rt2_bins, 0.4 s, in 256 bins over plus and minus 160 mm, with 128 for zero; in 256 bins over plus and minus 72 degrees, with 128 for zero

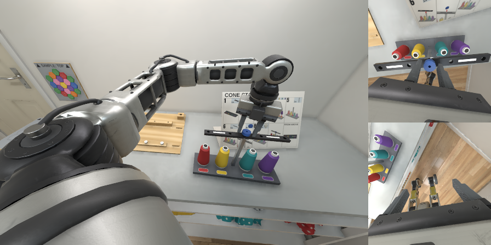R 374 -152 364, 0 0 -100, 0 -100 0, 110. L 481 168 229, 0 1 -100, 39 -92 -1, 39. Base. Head 49 38. Camera 96 65 523, 51 60 -62, 76 -65 0

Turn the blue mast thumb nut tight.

0 128 128 128 128 128 128 0 128 128 128 128 128 212 166 128 128 128 128 128
